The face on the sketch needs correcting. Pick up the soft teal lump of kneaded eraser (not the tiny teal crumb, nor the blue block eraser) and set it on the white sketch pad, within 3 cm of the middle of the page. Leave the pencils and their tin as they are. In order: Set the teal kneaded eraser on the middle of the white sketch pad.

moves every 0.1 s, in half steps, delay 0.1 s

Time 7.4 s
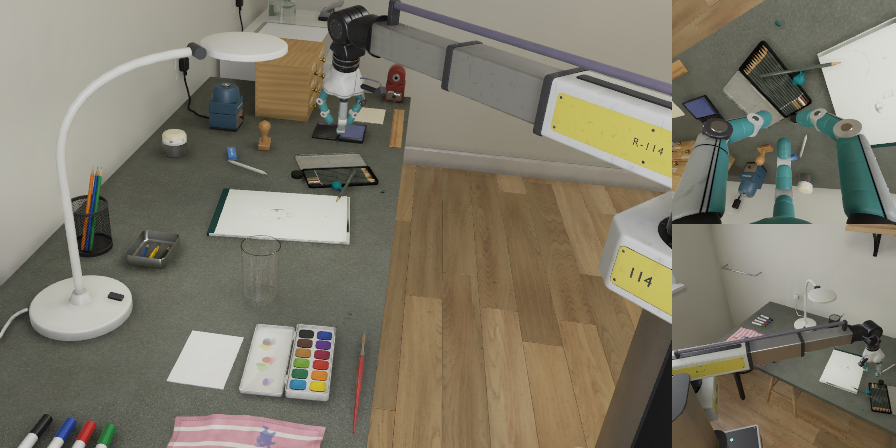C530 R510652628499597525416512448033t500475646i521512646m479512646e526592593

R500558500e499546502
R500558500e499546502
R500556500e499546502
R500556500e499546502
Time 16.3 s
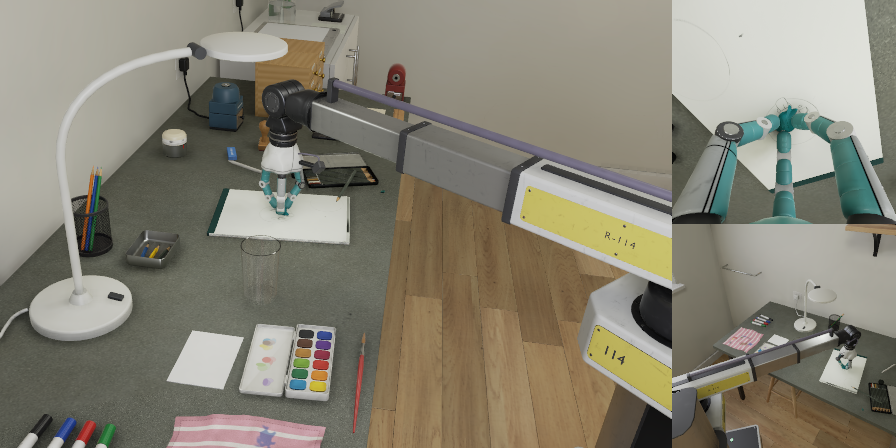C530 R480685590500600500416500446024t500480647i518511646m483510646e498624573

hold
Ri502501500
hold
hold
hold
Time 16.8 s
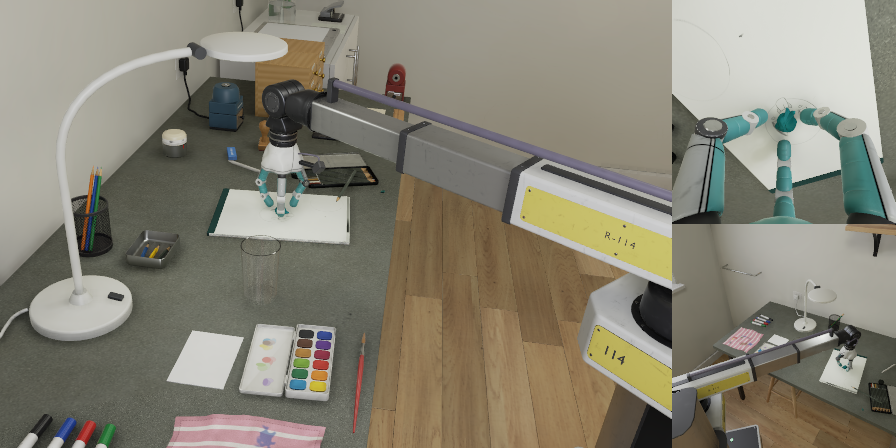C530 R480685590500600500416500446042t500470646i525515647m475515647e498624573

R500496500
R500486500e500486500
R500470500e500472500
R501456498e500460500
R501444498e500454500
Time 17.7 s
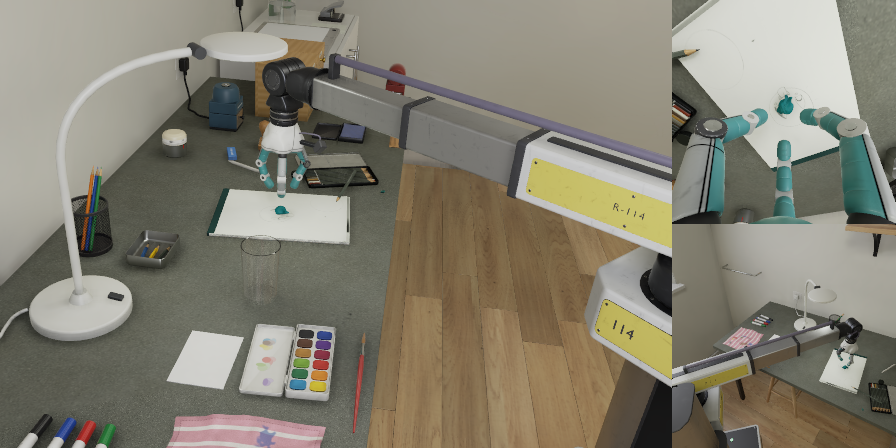C530 R480671590500600500416500446042t500470646i525515647m475515647e498608573

R500440500e500454500
R500442500e500454500
R500446500e500454500
R500456500e500456500
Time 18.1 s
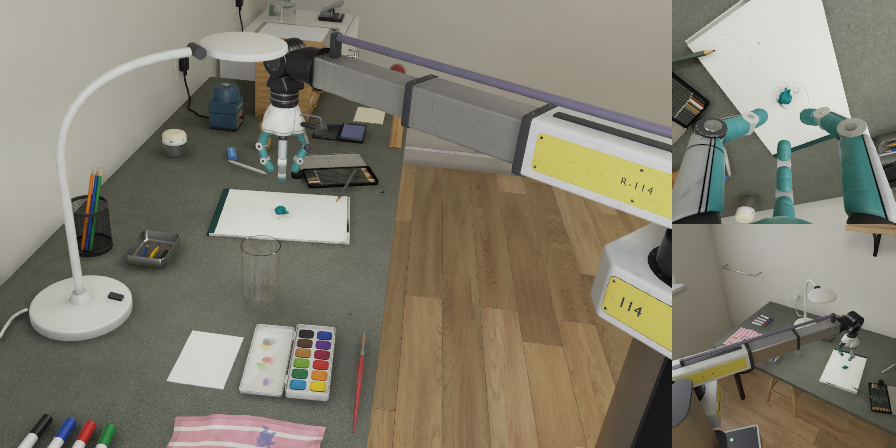C530 R480661590500600500416500446042t500470646i525515647m475515647e498598573

R500472500e500474500
hold
R500502500
hold
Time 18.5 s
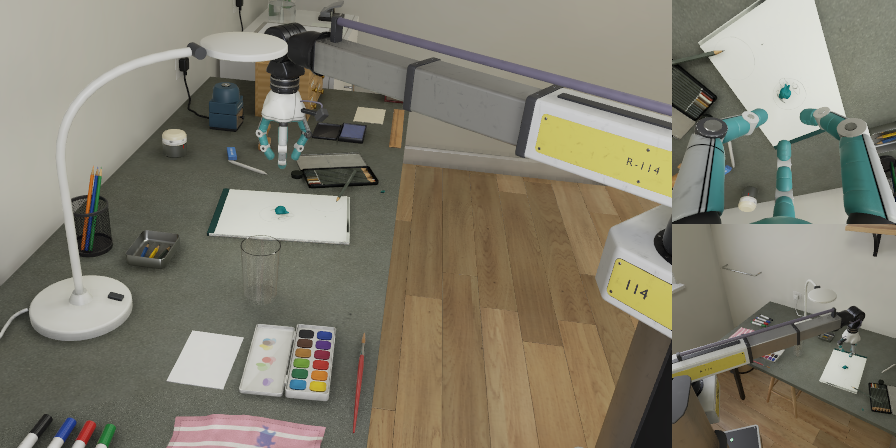C530 R480656590500600500416500446042t500470646i525515647m475515647e498595573

hold
hold
hold
hold
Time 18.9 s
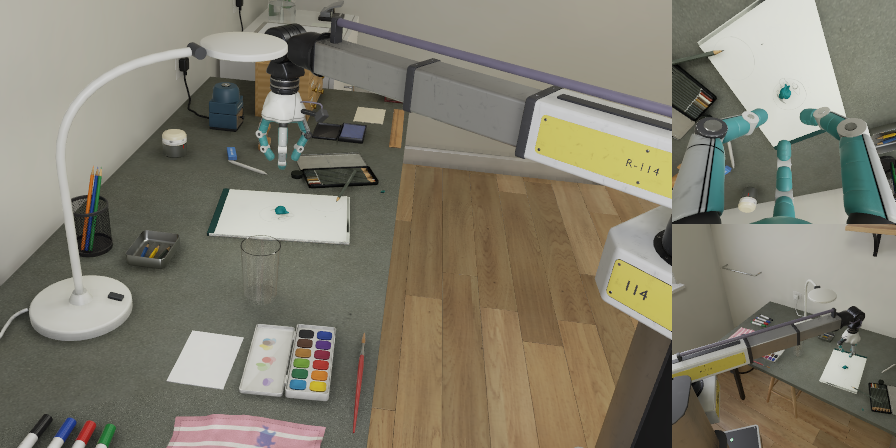C530 R480657590500600500416500446042t500470646i525515647m475515647e498595573

hold
hold
hold
hold
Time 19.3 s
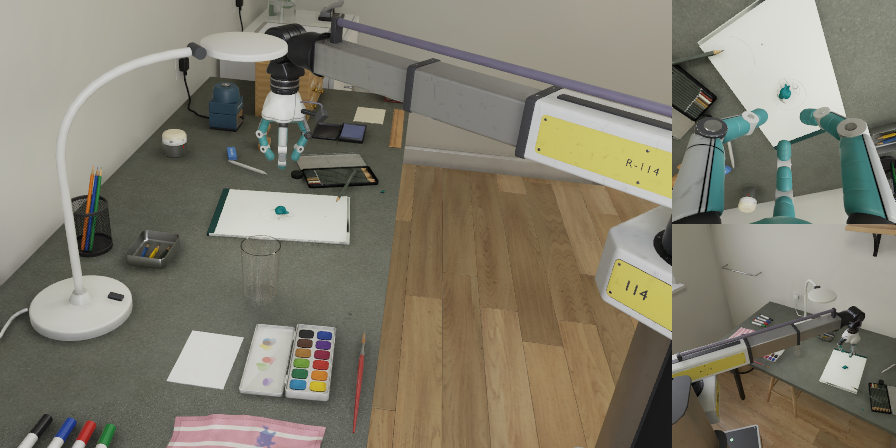C530 R480657590500600500416500446042t500470646i525515647m475515647e498595573

done
